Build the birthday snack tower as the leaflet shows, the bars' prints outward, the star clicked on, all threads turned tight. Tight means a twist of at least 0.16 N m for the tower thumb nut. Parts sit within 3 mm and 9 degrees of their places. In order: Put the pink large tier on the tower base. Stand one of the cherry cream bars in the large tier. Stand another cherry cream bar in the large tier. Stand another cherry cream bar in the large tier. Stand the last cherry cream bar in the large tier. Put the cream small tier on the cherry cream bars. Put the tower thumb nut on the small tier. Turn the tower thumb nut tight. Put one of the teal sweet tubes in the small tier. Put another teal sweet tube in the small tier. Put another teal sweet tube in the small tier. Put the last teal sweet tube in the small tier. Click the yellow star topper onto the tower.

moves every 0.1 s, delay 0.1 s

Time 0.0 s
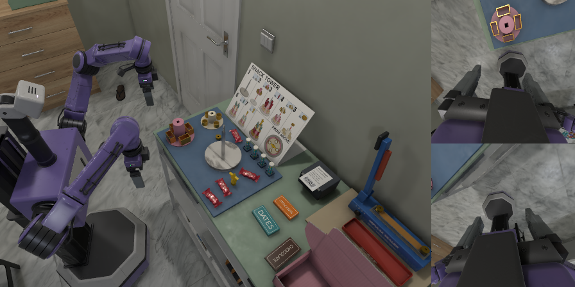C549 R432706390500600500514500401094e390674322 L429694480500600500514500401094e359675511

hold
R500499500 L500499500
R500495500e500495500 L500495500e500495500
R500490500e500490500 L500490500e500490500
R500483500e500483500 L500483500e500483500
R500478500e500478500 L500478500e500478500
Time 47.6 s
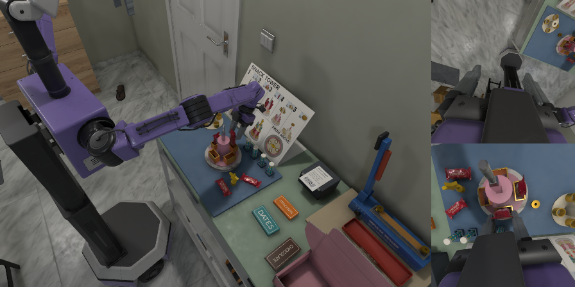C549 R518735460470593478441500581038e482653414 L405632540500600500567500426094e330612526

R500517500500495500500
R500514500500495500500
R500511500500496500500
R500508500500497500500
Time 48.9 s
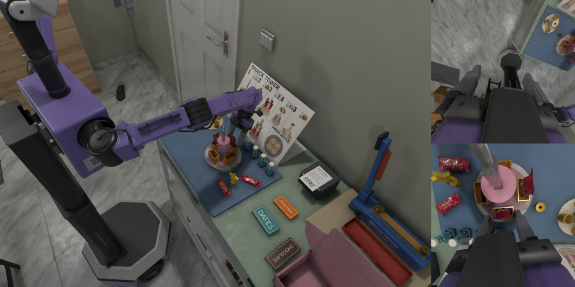C549 R517743460471593475435500576053e482658416 L405632540500600500567500426094e330612526

R501498500
R503491502
R505483504
R508473507500503500500
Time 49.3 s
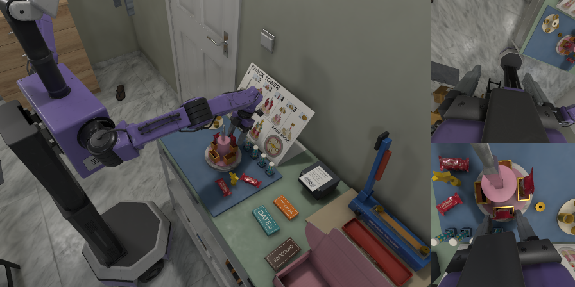C549 R518741461471593475435500576053e482658416 L405632540500600500567500426094e330612526

R510468508500507500500
R509473506501514499500
R506482502501520498500
R504490498501524498500
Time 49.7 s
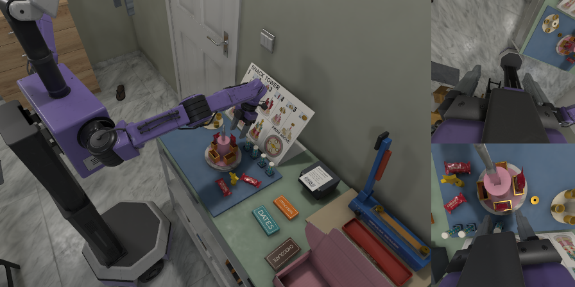C549 R521733463470593479442500582053e481657418 L405632540500600500567500426094e330612526

R503494497501526498500
R502496496501526498500
R502496497501527498500
R502497496500527498500
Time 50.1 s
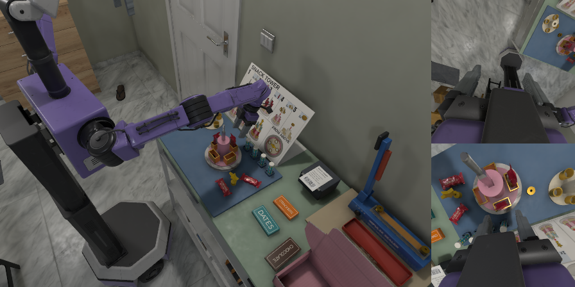C549 R522731462468594488467500594053e482653414 L405632540500600500567500426094e330612526

R503497496500527498500
R503497495500526498500
R503497495500526498500
R503498494500526498500
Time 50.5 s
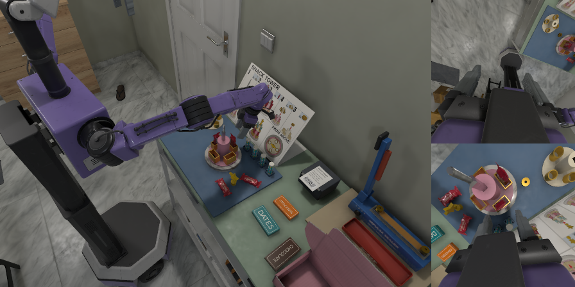C549 R523730461468595498495501600053e483650408 L405632540500600500567500426094e330612526

R503498494500527497500
R503498493500527497500
R503499492499527498500e499488481
R504499492499526498500e499490481
